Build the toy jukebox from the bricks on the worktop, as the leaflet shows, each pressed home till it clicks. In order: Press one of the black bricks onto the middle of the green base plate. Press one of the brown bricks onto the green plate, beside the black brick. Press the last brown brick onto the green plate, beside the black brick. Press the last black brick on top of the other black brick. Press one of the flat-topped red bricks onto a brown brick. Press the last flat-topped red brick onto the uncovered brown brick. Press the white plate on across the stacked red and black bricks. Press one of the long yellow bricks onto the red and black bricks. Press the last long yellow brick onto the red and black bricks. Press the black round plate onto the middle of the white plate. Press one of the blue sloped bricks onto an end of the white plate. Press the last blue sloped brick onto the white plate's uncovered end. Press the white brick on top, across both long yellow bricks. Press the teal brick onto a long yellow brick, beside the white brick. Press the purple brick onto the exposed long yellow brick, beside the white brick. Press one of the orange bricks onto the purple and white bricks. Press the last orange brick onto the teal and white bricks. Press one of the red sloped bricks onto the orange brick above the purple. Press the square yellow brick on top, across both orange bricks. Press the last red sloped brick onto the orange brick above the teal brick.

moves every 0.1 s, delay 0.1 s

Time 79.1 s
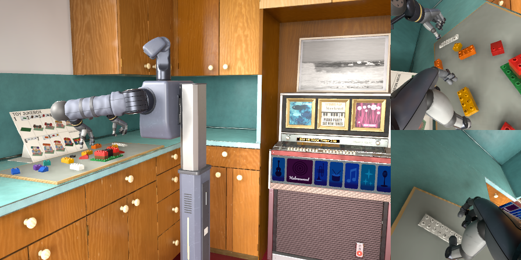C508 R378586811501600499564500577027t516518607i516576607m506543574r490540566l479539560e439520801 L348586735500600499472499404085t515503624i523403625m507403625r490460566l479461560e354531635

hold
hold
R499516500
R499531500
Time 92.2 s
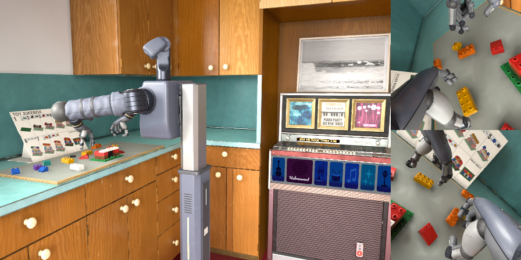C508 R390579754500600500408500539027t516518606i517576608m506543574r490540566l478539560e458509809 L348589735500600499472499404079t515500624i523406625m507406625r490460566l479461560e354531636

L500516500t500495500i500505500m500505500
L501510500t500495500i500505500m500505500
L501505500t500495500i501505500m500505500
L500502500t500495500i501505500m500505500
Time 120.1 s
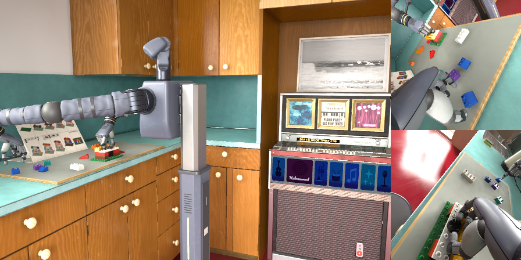C508 R385588709511599506459510409015t516525607i517566607m507545563r490543556l478542551e429513793 L299587632493599509421500438034t515487624i515419625m506456575r490460566l478461559e356530607

hold
R500503500 L500510500t500498500i500501500
R501505500500499500500 L500519500500499500500t500492499i500507499m500500499r500500499
R501507500 L500520501t500496500i500503500
R501508499 L500516500t500494500i500505500
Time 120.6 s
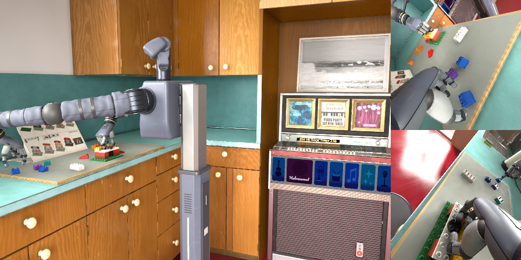C508 R386588709510599506460510409015t516525607i517566607m507545563r490543556l478542551e429513793 L299590632492599509422500438031t515485624i515421625m506456575r490460566l478461559e356532608

R501506499 L499510500t501488498i501512498m500500497r500500498l501500498
R501504500 L499506500t500497500i500504500m500500501r500499500l501500500
Lt500504500i500497500m500500501r500500501
Ri502489497 Lt499508501i499493501
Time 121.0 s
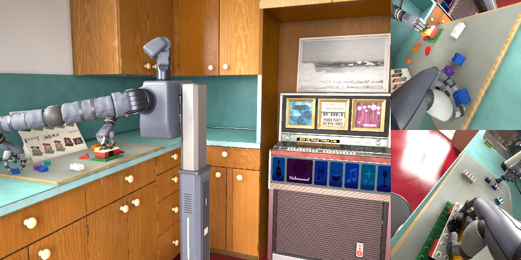C508 R385588709510599505460509409015t516525607i518566606m507545563r490543556l478542551e429514793 L299595633492599509422500438017t516475623i516431624m506456572r490460565l479461558e356534610

Ll500500501
Lt500502500
Rt499509496i501492498 Lt500495500i500504500
R501503499t500503499i501497500 Lt500494500
R501502499t500499500i500501500 L499501500i500504500
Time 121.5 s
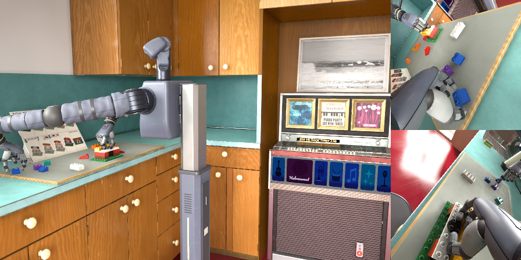C508 R385588709510599505460509409015t516525607i518566607m507545563r490543556l478542551e429514793 L299595632492599509422500438027t515482624i515424625m506456574r490460566l479461560e356534610

R501501499501499499500t500497500i500502500 Lt500496500i500504500
R501499500t499496501i499504500 Lt500496500i500504500
R500493500t499495501i499505500e499492498 Li500504500
R500488498500500501500t500495500i499508501m500499505r500500503l501498502 L501499500t500496500i500504500
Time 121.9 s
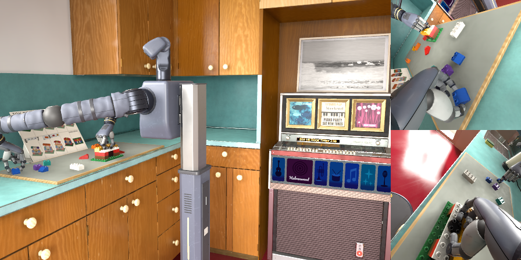C508 R386588709511599506461510409018t516522607i518567606m507545563r490543556l478542551e429514793 L298596632493599509422500438018t515476624i515429625m506456574r490460566l479461560e356534610

R497492488497500506500t500497499m500500506r500499504l500499503 L501495500t500495499i500506499
R495499479494500511500t501499499m500500506r500498507l500499504 L500489499t502481495i503519495m500500498r500500497l500500498
R497505484495500508500m500500506r500499504l500499503 L500480500t504469488i505530488m500500497
R500509494m500499505r500501504l501497504 L500475500t504466485i505534485m500500497r500500497l501500497
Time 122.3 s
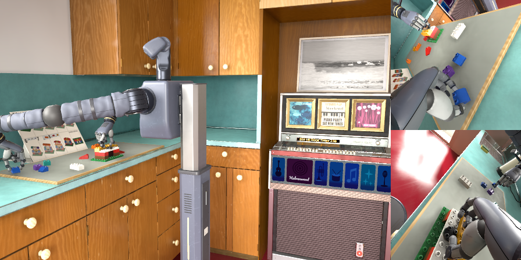C508 R384585704503600502460503408026t516518607i517575607m507544569r490541560l478541554e428512792 L298593632492599509422500438015t515473624i515431625m506456574r490460566l479461559e356533609

R501511499499500501500r500500502l501498503 L501482500t504465485i502534484m500500497r500500497l501499497
R500512500r500500502l501499503 Lt507467486i497534484m500500497r500500497
R500516500m500500501 Lt510467486m500500497r500500497l500500498
R500518500r500499501 L498502500m500500497r500500497l500500498
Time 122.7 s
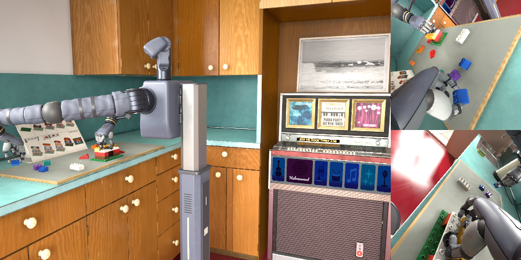C508 R384587703499600500460500408025t516519606i517575607m507543574r490541564l479538558e428513792 L299586633492599509422500438012t511472624i518432625m506456570r490460562l479460556e356530606

R500519499r500499501l500501501
R500517499t500498501 Li505533485m500500497r500499497l500499498
R500508499r500500501
R500500499t500497502 Lm500500497l500499498
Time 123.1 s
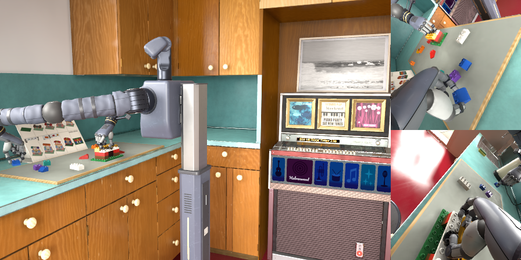C508 R384587703500600501460501408024t516520605i517575607m507543574r490540565l479539559e427513791 L299586633492599509422500438013t517472624i515433625m506456566r490460559l479460553e356530606

R500498499e502497501
Lt502466485i506533486m500499498r499499499e499494500
hold
R501500501 L500499501
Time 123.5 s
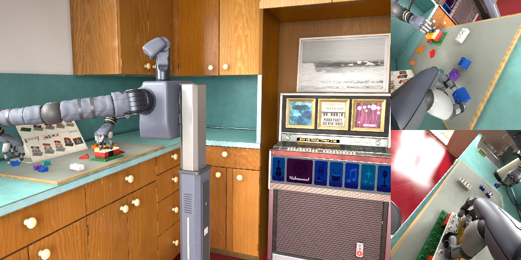C508 R384587702500600500460500408027t516517607i517575607m507543574r490540566l479539560e427512791 L298587632493599509422500438013t518472624i515433625m506456563r490459557l478459552e356530606

Rt500501499 Lr500499499l500499499
hold
hold
hold
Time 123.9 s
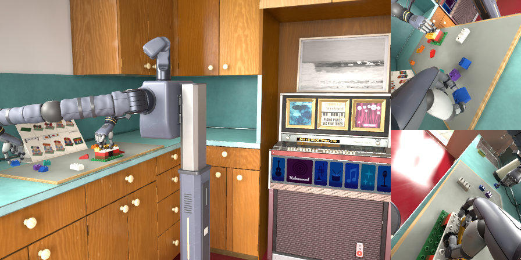C508 R384587703500600500460500408026t516518607i517575607m507543574r490540566l479539560e428512792 L298586633492599509422500438013t517472624i516432625m506455563r490458556l478458551e356529606

L501499500
R499499499 L502499499
hold
hold
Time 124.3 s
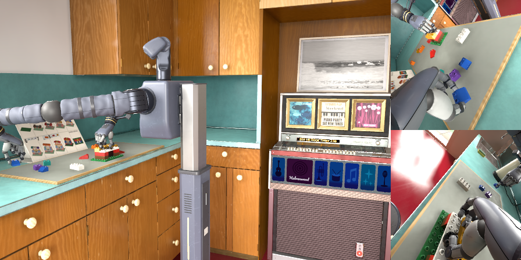C508 R384586703500600500460500408026t516518606i517575607m507543574r490540566l479539560e428512792 L299586633492599509422500438013t517472624i516432625m506455563r490458556l478458551e356529606

Lt501466486i505534485r500499500
L500500500
R501495501 L505499504500499500500t501469487i505531487
R501486500 L515496512500498500500t502471489i503529489
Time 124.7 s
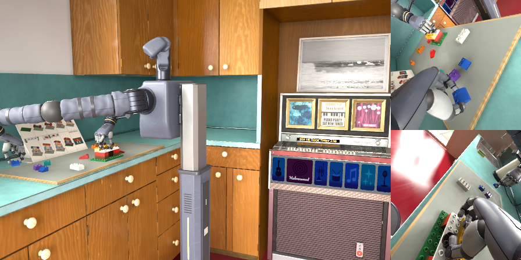C508 R384586702500600500460500408026t516518606i517575607m507543574r490540566l479539560e428512791 L299586632492599509422500438013t516472624i516432625m506455563r490457556l478458551e356529605

R498482505 L526494519500496500500t502473490i504527490
R495487513 L534493525500495501500t502474491i505526491
R491492523500499500500 L540493529501494501500t502475491i504525491
R484496538 L544492535501493501500t502476492
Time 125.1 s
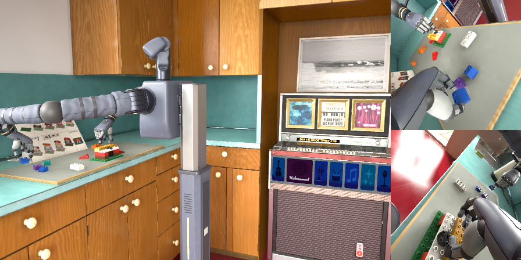C508 R382580705500600500460500408026t516518606i517575607m507543574r490540566l479539560e430510793 L308584640491599508425499434014t515472624i515432625m506455563r490457556l478458551e362528592

R478498551500498500500 L547492538501492500500i503524492
R476501556 L549491539501492500500
R475504556500498500500e514512510 L549490538501492500500t502476492e509494486
R475505556501498500500 L549490537501492500500e506494491
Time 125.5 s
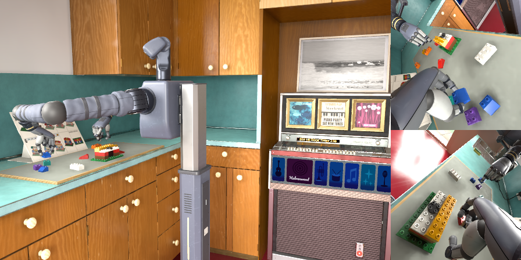C508 R374579724500600500462499408026t516518606i517575607m507543574r490540566l479539560e438516800 L328581655489599507433498426014t515473624i515432625m506455563r490457556l478458551e368528581

R475506556501498500500 L549490537502493501500t502477492e503494495
R475506555 L549491538502493501500
R476507556500498500500 L549491539501492501500
R476506556 L549493539500492500500
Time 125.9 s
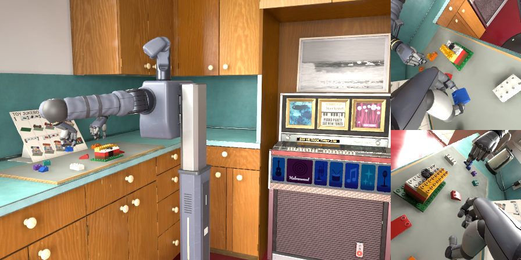C508 R363582748500600500464500407026t516518606i517575607m507543574r490540566l479539560e441521802 L349577671486599507441498419014t515473624i515432625m506455563r490457556l478458551e370525578

R475506555501498500500 L548494538501493500500
R475505554e478505485 L546497536501493501500
R477505551501499500500e474504481 L545500534501493501500
R481505543501499500500e472506477 L538504529501494500500
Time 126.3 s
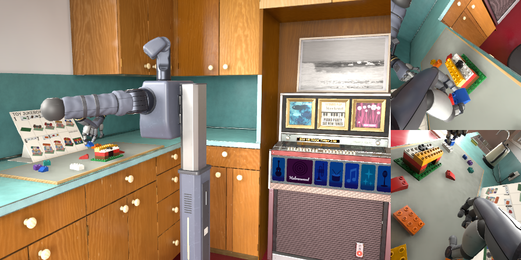C508 R352584772500600499467499406026t516518606i517575607m507543574r490540566l479539560e435526797 L369574688484599506451497413014t515473624i515432625m506455563r490457556l478458551e364525587

R485505533501499500500e472507475 L529506522501495500500
R491503519e479502481 L517505512
hold
R499499500 L501500500
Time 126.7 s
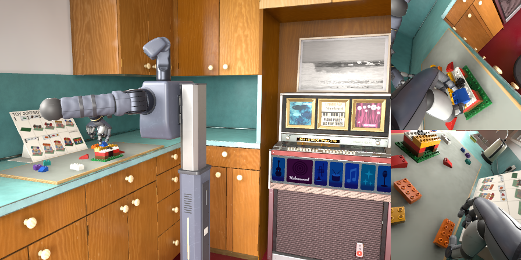C508 R346586787500600499468499405026t516518606i517575607m507543574r490540566l479539560e424528788 L382577698483598505457497410014t515473624i515432625m506455563r490457556l478458551e359526597

hold
hold
hold
hold
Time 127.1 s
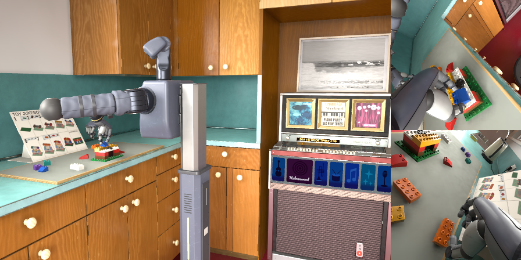C508 R346586787500600500468500405026t516518606i517575607m507543574r490540566l479539560e423528787 L382577698483598505457498410014t515473624i515432625m506455563r490457556l478458551e359526597

hold
L499500499
L499500500
hold
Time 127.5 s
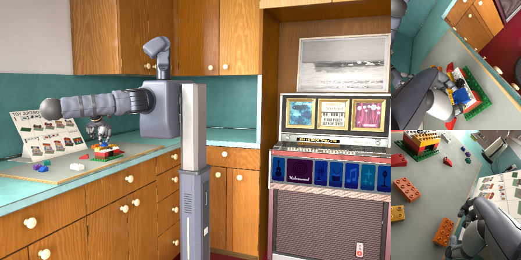C508 R346586787500600500468500405026t516518606i517575607m507543574r490540566l479539560e423528787 L382577698483598505457498410014t515473624i515432625m506455563r490457556l478458551e359526597

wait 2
Ri500501501
Rt501497507i500506509m499500508
Rt502489514i502516516m498510530
Rt499479516i504525515m499538547
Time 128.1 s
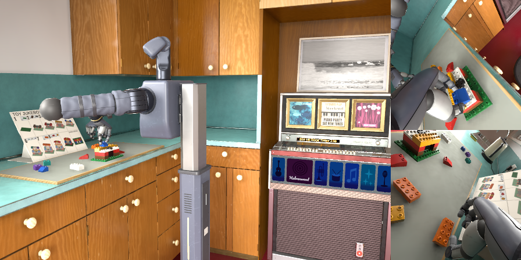C508 R346586787500600500468500405028t516517608i516577610m506543576r490540566l479539560e423528787 L382577698483598505457498410014t515473624i515432625m506455563r490457556l478458551e359526597

Rt496474510i504523507m500560541
Rt499482504i506512501m501546522
Rt500490500i504504500m502527503
Rt501497499i503501500m501512499
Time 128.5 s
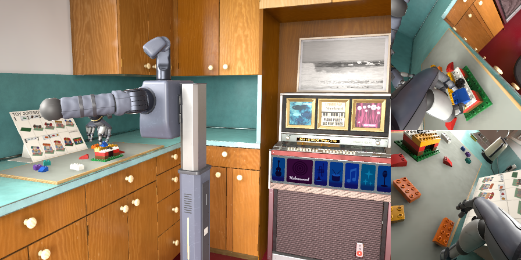C508 R346586787500600500468500405094t514491624i521605624m505595626r490540566l479539560e423528787 L382577698483598505457498410014t515473624i515432625m506455563r490457556l478458551e359526597

hold
Rt499508501i500492501m500495500 L500501500500499499500
Rm500495500 L501506499500497498500
R500501500i500493501m500495500 L501510499500496496500
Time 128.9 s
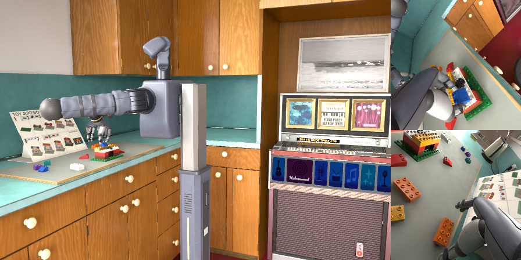C508 R346586787500600500468500405096t515490623i524604625m506605625r490540566l479539560e423528787 L382577698484599505457498410014t515473624i515432625m506455563r490457556l478458551e359526597

Rt500503501i500499500 L500510500
R500501500t500507501i500497501m500496500r500500499l500500499 L497507501
Rt501500500i500499500m500497500r500499500l501500500 L498505502
Rt500505500i500498500r500500499 L499504501
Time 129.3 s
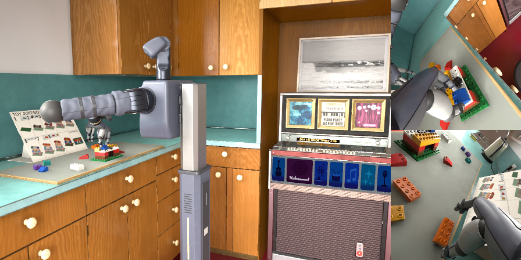C508 R346587787500600500468500405085t515498625i524597626m506599625r490540566l479539559e423528787 L381581698487599505460499408014t515473624i515432625m506455563r490457556l478458551e359528597

Rt500497499i500501499r500500501l500500501 L499504500
L500503500
Ri500501500 L500502500
Rt500498500
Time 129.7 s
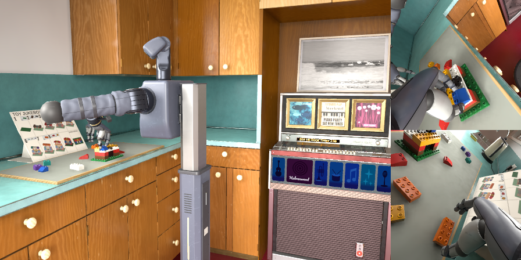C508 R346587787500600500468500405083t515499624i524596625m506597625r490540566l479539560e423528787 L381582698487599505460499408014t515473624i515432625m506455563r490457556l478458551e359529597

hold
hold
L500502499t502473491i505527490
L500504499t503467487i506533486
L500506499t503466486i506534485
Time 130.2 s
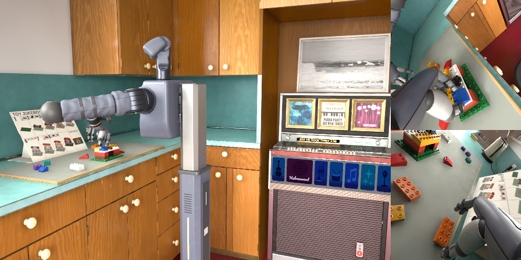C508 R346587787500600500468500405085t515497624i524597626m506597625r490540566l478539560e423528787 L381582698487599505460500408014t514472624i515432625m506455563r490457556l478458551e359529597

L501508499
L500510499500500500500
R500500500 L500510499
hold
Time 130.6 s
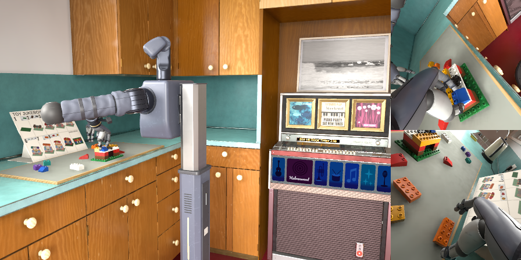C508 R346586787500600500468500405085t515497624i524597626m506597625r490540566l478539560e423528787 L381583698486599506461500408013t514472624i516433625m506455563r490457556l478458551e360530597

L500509499t505466486
L500505499
L500502499
L500501499
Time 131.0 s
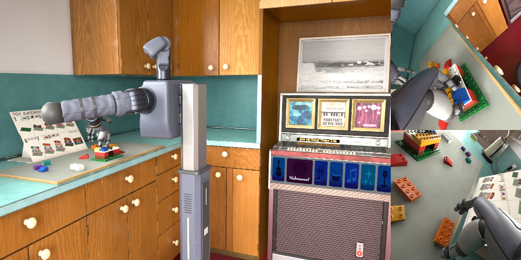C508 R346587787500600500468500405085t515497624i524597626m506597625r490540566l478539560e423528787 L381583698487599506461500408013t514472624i516433625m506455563r490457556l478458551e360530596

hold
L501502499
hold
Lt503473490i504526490
L501501499t501491498i501509498
L501500499t500501500i499499500
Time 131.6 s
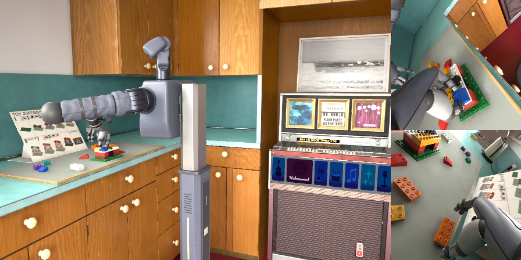C508 R346587787500600500468500405085t515497624i524597626m506597625r490540566l478539560e423528787 L381583698487599506461500408014t515472624i517433625m506455563r490457556l478458551e360530596

L501499499t499502500i498498500
L501496499t500503500i500497500
L500485500t500504500i500497500
L498475498500501500500t500509500i500492500m500501505r500502503l500502503e499483498
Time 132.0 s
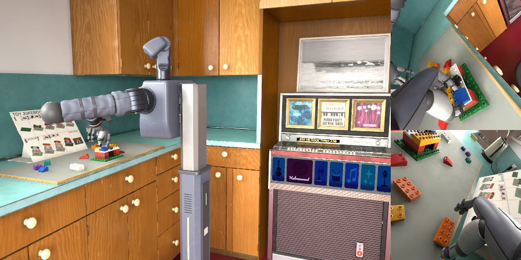C508 R346587787500600500468500405085t515497624i524597626m506597625r490540566l478539560e423528787 L381582698487599505461500408018t515475624i516429625m506455563r490457556l478458551e360530596

L491477491499507499500t500507500i499494500m500502507r500502506l500501503e502484490
L483486482499515499500i499498500m500502508r500501504l501502506
L473494472499523498500m500500506r500501503l501501503e510506481
L467500465498529498500i500501500m500499504r500500502l501502504e508512487
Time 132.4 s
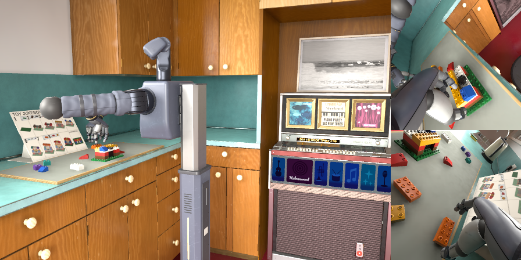C508 R346587787500600500468500405085t515497624i524597626m506597625r490540566l478539560e423528787 L377574694488599506451499413027t515482624i515423625m506457569r490459561l478459554e361524593

L463505462498533497500m500499503l501501503
L460508460497536497500r500500502
L458510458497538498500r500500502l500500502
L458514457496538499500r500500502e493500514
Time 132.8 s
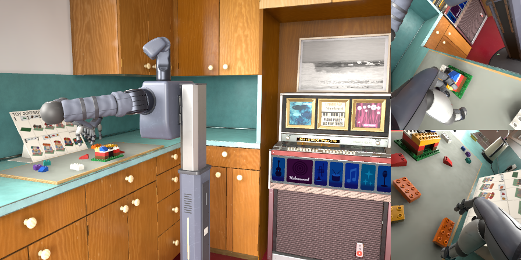C508 R346587787500600500468500405085t515497624i524597626m506597625r490540566l478539560e423528787 L362575678495600508417500445028t515483624i515424625m506457574r490459563l479461558e363529589

L457514456496538499500r500500502e492496516
L457514456496538500500e491497519
L458514457495538501500e492496518
L458513457495538502500e492486517
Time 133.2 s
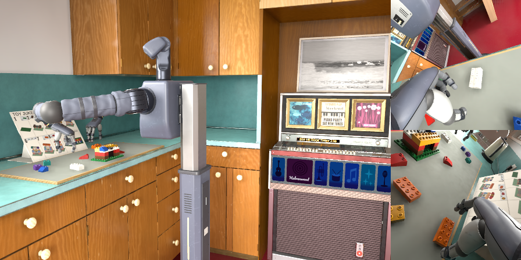C508 R346587787500600500468500405085t515497624i524597626m506597625r490540566l478539560e423528787 L344581659501600506400501498028t515483624i515424625m506457574r490459565l479461559e360528595

L464511462495533502500e492479516
L472509471496526502500e494479512
L483506482497516501500e497487508
L492503492498507501500e498495504
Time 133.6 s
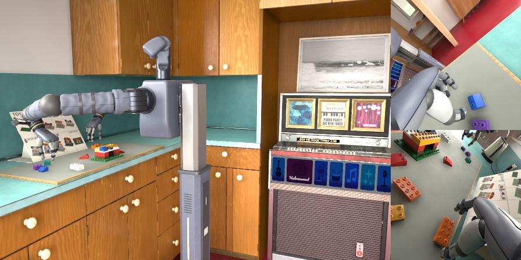C508 R346587787500600500468500405085t515497624i524597626m506597625r490540566l478539560e423528787 L330585643501600501410500544028t515483624i515424625m506457574r490459565l479461559e357521600

L498501498
hold
hold
L500506500
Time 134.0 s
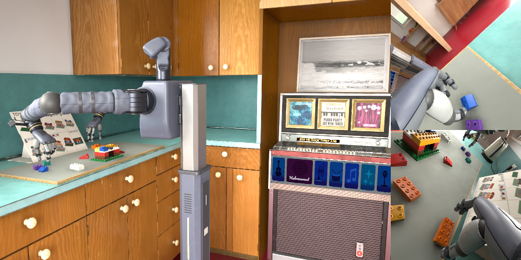C508 R346587787500600500468500405085t515497624i524597626m506597625r490540566l478539560e423528787 L328586641501600500413501550028t515483624i515424625m506457574r490459565l479461559e357520601

L500517500
L500521500
L500518500
L500512500
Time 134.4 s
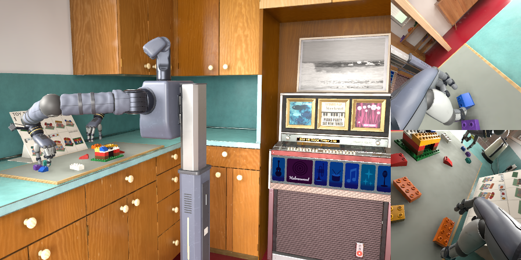C508 R346587787500600500468500405085t515497624i524597626m506597625r490540566l478539560e423528787 L328592641501600499413501549028t515483624i515424625m506457574r490459565l479461559e357523602

L500507500
hold
hold
Lt500499500i500501500
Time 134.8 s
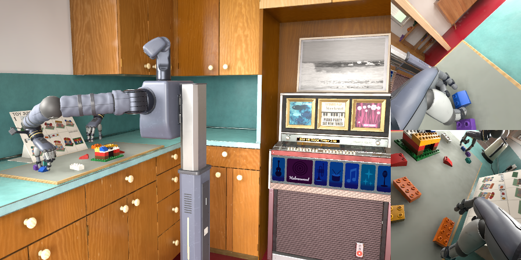C508 R346587787500600500468500405085t515497624i524597626m506597625r490540566l478539560e423528787 L327595641500600499413501550028t515483624i515424625m506457574r490459565l479461559e357525603

L501501500t500495500i500505500
L501501500500501500500
Li500505500
Lt500496500i500505500
Li500505500
